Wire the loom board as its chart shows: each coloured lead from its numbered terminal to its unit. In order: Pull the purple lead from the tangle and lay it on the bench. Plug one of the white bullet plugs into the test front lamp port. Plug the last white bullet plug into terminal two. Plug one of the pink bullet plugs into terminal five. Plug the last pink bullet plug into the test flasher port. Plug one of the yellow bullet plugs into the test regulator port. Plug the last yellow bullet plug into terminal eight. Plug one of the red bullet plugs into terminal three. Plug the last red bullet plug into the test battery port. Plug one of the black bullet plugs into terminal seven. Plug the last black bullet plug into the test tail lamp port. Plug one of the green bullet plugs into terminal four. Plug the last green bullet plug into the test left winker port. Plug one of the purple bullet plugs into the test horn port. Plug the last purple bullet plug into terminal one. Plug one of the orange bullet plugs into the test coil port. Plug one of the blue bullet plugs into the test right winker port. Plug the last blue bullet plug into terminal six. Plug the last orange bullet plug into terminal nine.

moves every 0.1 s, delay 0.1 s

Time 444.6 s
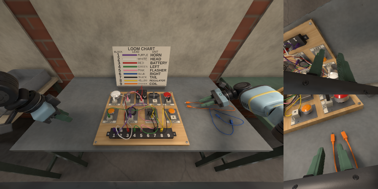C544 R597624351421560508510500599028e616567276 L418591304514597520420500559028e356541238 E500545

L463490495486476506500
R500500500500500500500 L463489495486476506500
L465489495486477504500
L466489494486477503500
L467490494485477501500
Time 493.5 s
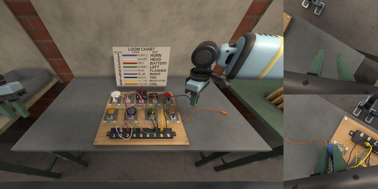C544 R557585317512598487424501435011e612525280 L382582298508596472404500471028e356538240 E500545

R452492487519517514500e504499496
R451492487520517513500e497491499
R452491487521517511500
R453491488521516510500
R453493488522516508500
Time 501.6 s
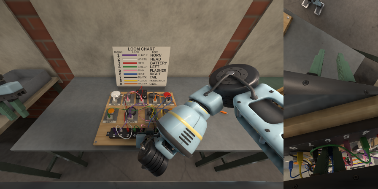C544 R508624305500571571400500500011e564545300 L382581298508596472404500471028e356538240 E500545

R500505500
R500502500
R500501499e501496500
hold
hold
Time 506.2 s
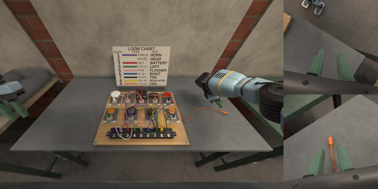C544 R628621344568567470459500409028e600552291 L382581298508596472404500471028e356538239 E500545

R525523491498506496500
R519523492498504497500
R511521495499502498500
R504514498
R501509500
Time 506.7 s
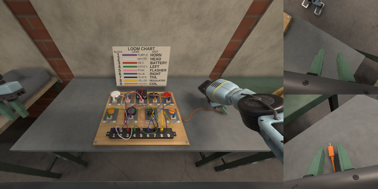C544 R639633340568562462452500412028e594565291 L382581298508596472404500471028e356538239 E500545

hold
hold
hold
R500500500500500500472
hold
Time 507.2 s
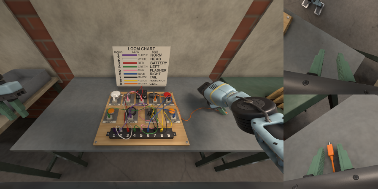C544 R639635340569562462452500412028e592568291 L382581298508596472404500471028e356538239 E500545

hold
hold
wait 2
R498491500501500501500
R496480499502499503500
R494467497503499506500
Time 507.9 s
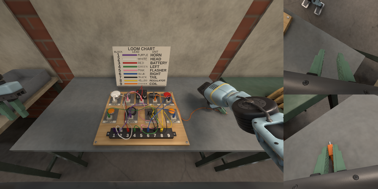C544 R638634340569562463452500412011e594566291 L382581298508596472404500471028e356538239 E500545

R492460496503499507500
R489453496504500508500
R485446496505499510500
R480442494505498512500
R474443491506498514500
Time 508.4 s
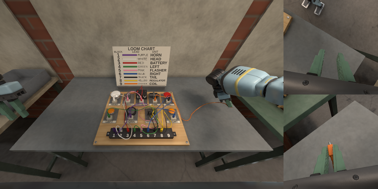C544 R633611338560574470454501411011e612544283 L382581298508596472404500471028e356538239 E500545

R464450488507498517500
R455458485508498519500
R447468482509497521500e520485475
R440478479509497523500e519491477
R436486478509496524500e516498478
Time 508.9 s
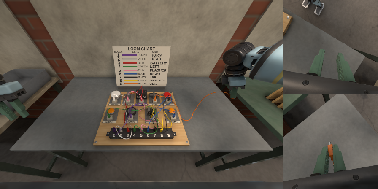C544 R613587332536592485459501409011e625532270 L382581298508595472404500471028e356538239 E500545

R435492477509496523500e513503483
R434491478509497523500e511503485
R432492477508497524500e509504488
R433492477507496524500e508506490
R433492477507496525500e506506492
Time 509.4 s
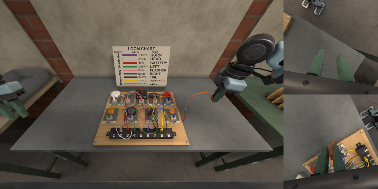C544 R578580319496600503465501406011e632531261 L382581298508596472404500471028e356538239 E500545

R434497477507496525500e505507493
R435503477507496525500
R443519480506496522500
R456538485505497519500
R471553490504498514500
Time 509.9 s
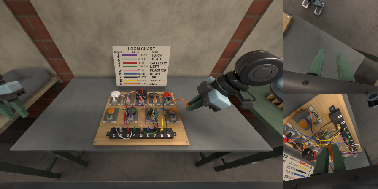C544 R545581307456589513472500404011e634536258 L382581298508596472404500471028e356538240 E500545

R484560495502499510500e500526501
R492559498501499506500e498523503
R496552499501499504500e498521503
R498542499501500502500e498517503
R500531500
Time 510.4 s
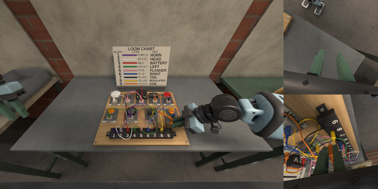C544 R536610304441579515475500403011e634549259 L382581298508596472404500471028e356538239 E500545

R500520500
R500509500
hold
hold
hold
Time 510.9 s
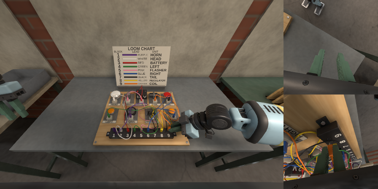C544 R536619304441579516474500403011e633553260 L382581298508596472404500471028e356538239 E500545

R500505501500500501500
R500509502
R500511501500500501500
R499510500
R500511501
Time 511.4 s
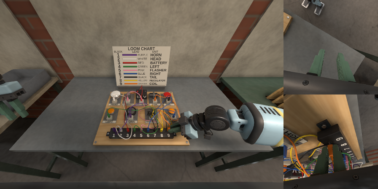C544 R535622304439578516474500403011e633554260 L382581298508596472404500471028e356538239 E500545

R500513501
hold
hold
R500504501
R500502501
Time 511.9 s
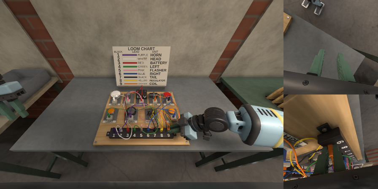C544 R535623305439577516474500403011e633555260 L382581298508596472404500471028e356538240 E500545

R500501501
hold
hold
R500501501500500500510
hold
hold
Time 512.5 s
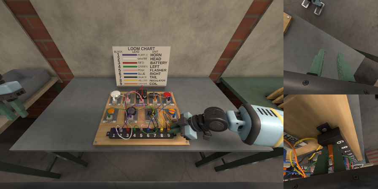C544 R535623304439578516474500403011e633555260 L382581298508596472404500471028e356538239 E500545

hold
hold
hold
R503495499
R507486497
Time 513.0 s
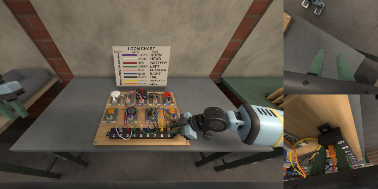C544 R536623304439578516474500403021e633555260 L382581298508596472404500471028e356538239 E500545

R513475497500502499500
R516466497500504497500
R521461498498509494507e509480483
R526460499495514489500e507477487
R534466500492516484500
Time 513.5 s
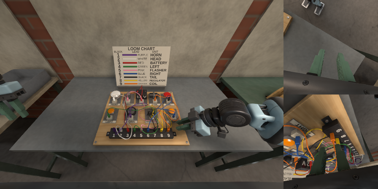C544 R544607303446582520465500406027e638549253 L382581298508596472404500471028e356538239 E500545

R543475499490516480500
R549482497488515479500
R551485496487515480500
R550486496487517482500
R548487497487520484500e500490499
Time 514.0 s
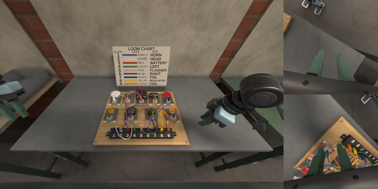C544 R568595302483598513440500420028e639541249 L382581298508596472404500471028e356538239 E500545

R545487497488523487500e501490497
R542487496489524491500
R539488496490526494500
R536489497492527495500
R533489497493527496500
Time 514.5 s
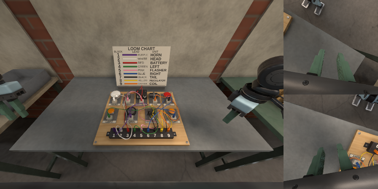C544 R591588300502600495411499454028e641538245 L382581298508596472404500471028e356538239 E500545

R531489497494527498500
R530490497494527498500
R530491497493527499500
R528492498492526500500
R525494497492524500500
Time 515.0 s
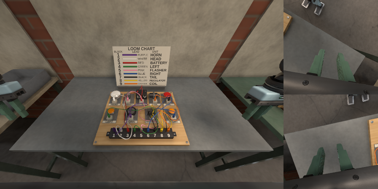C544 R608583298499598482400499503028e642539240 L382581298508596472404500471028e356538239 E500545

R520497497492519500500
R514498498493513501500
R508499499496508501500
hold
hold
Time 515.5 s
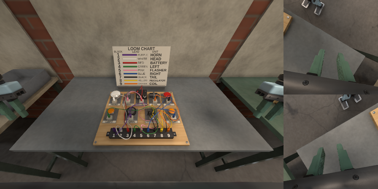C544 R616581297491596472405500530028e643539239 L382581298508596472404500471028e356538239 E500545

hold
hold
hold
hold
hold
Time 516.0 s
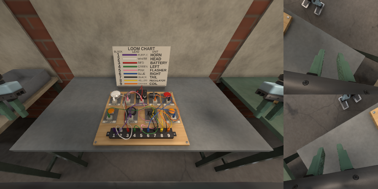C544 R616581297491596472404500530028e643539239 L382581298508596472404500471028e356538239 E500545

hold
hold
hold
hold
hold
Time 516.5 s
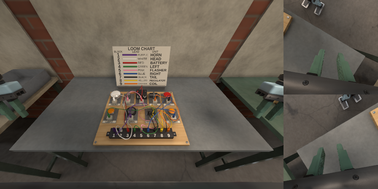C544 R615581297491596472404500530028e643539239 L382581298508596472404500471028e356538239 E500545

done
